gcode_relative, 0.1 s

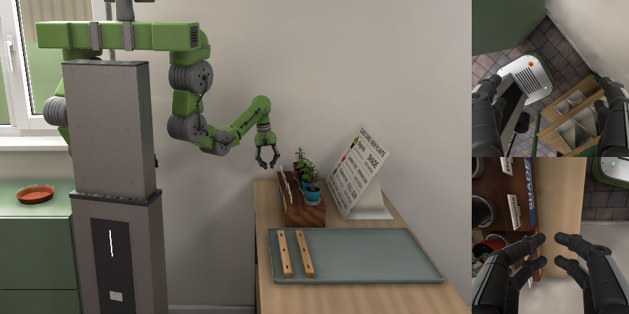R 481 -378 132, 4 -12 -99, -26 96 -13, 11, tips 19 -13 147, 18 13 147, -18 13 146, -18 -13 146. L 339 150 117, 0 0 -100, 87 -49 0, 126, tips 18 74 147, 18 -74 147, -18 -74 147, -18 74 147. Base. Camera -1424 -780 797, 91 26 -31, 27 -96 -1

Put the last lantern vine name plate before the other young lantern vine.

T1 G91 G1 X-0.1 Y0.0 Z-0.4 A0.0 B0.0 C0.0 S10.5
T2 G91 G1 X0.4 Y-0.2 Z-0.1
